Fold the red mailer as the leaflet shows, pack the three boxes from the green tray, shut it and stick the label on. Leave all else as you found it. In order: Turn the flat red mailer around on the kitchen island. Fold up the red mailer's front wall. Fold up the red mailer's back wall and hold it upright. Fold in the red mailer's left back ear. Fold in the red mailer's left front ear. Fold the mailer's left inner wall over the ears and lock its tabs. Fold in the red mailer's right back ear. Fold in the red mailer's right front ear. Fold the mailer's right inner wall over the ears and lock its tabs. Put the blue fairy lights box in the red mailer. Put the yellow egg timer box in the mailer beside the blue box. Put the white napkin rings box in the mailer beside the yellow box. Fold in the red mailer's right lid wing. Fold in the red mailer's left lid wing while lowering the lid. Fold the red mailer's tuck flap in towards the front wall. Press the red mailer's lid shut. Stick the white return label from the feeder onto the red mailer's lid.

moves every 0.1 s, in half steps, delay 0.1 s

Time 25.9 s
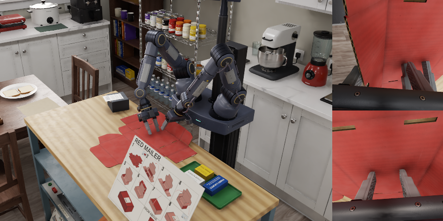C529 R490769671534583456579500562043e490652730 L509765678460589522423480439071e571646650

L507498504510500488500
R502510504 L503498503511500486460e510516475
R497494510 L498500499518500478460
R490474518 L494500495525500469470
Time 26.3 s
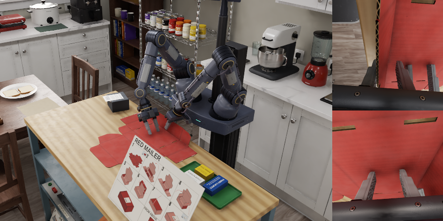C529 R490769672534583457579500562043e490651730 L510764678470591530422494438015e573649646

R481460520 L492500494532502461500
R475456521 L496500499533502460500
R468462520 L495502496532500461500
R462466521 L495504496530500460500
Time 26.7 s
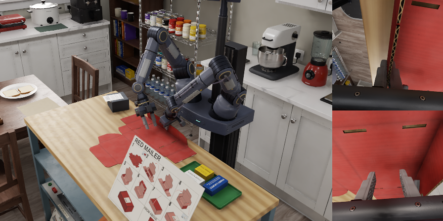C529 R486761675534584457578500562044e492648735 L508764677491588547423524440003e569656640

R459468521 L494506495531500458500e448570468
R459470521 L494508498532498461500
R459470521 L495508496533498460500
R455468520502504494500 L497508497530500463500
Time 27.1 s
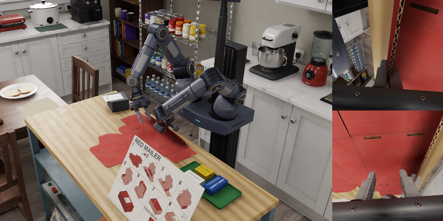C529 R476754680534584457578500562044e492645740 L507765675517572567437560451003e557672633

R424456518513522462500e456528497 L498506499519500477500
R388444517525542428500e416568480 L502502501508500491500
R367438518534552411500 L500500503
R374440515532552410500 L500500503500500500500
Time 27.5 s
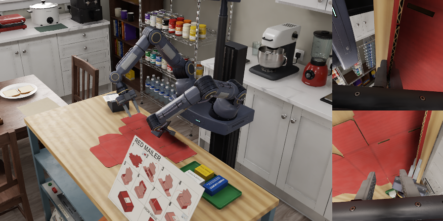C529 R455744684556571458582458539044e479655738 L506766675524564573444570456003e553678632

R410464509526542423500 L505498504487500515500
R444490506521534440500 L509494508471500536500
R468506497516530449500 L512492510459500550500
R471510497516530451500 L514494511458502551500
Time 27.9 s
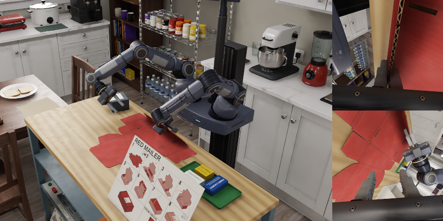C529 R441740685572549451560420509044e464674738 L507765676508580560431548445003e561666635

R470512496516528451500 L514496509458502551500
R468510497516528451500 L512498507458500551500
R470510496516530451500 L514500509458500551500
R470510496517528454500 L514500509461500548500
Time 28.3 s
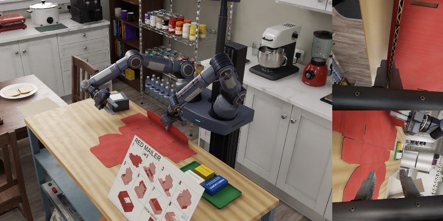C529 R434742684575529440529405489044e457688741 L509764678475591534422502438003e572650644

R480512496511520468500 L511490506480500538500
R493514499 L507478501499500523500
R501514498 L505468494513500516500
R504516498 L508468494517500514500
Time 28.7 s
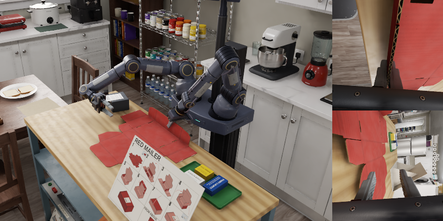C529 R431745684573522435513402482044e454695742 L511761678457586529423482438003e580648643

R503516500 L506468492518500512500
R503516500 L508470494518500512500
R503510503 L505478494512500510500
R503504503
